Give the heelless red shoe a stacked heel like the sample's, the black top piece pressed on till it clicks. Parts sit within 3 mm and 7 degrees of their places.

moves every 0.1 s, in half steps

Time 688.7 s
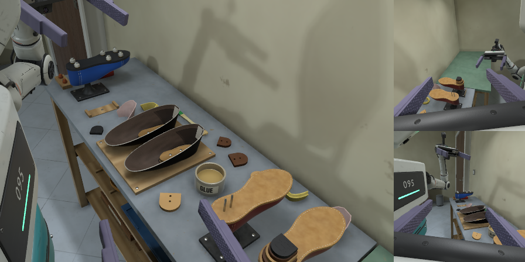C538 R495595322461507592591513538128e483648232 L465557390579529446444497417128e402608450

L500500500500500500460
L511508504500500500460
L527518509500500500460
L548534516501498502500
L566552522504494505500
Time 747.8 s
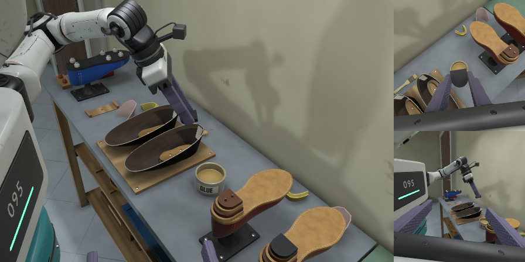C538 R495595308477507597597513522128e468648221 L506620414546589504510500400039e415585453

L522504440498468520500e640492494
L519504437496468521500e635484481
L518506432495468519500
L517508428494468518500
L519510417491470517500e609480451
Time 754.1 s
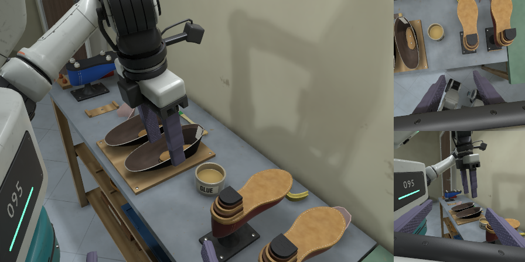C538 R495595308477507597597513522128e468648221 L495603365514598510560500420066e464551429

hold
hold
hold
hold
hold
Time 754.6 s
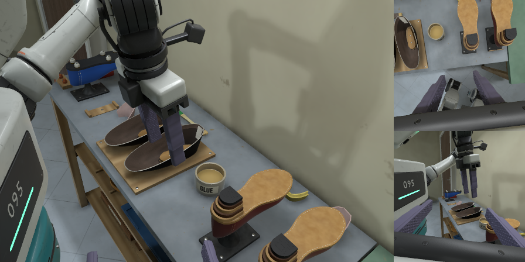C538 R495595308477507597597513522128e468648221 L495603365514599510560500420066e464551429

hold
hold
hold
hold
hold
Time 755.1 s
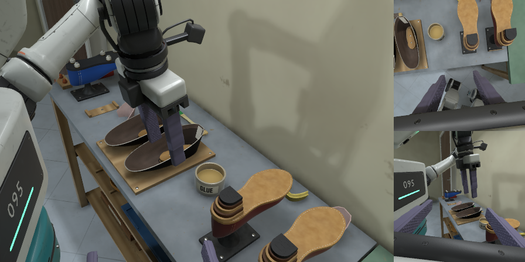C538 R495595308477507597597513522128e468648221 L495603365514599510560500420066e464551429

done
